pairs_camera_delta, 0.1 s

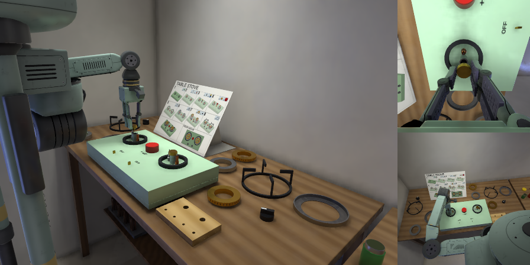R -265 -39 1073, -3 95 31, -76 19 -62, 28. Base. Camera 445, 3 -95 -31

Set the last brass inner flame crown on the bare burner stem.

position x=+4 y=+6 z=-3 grip=-28
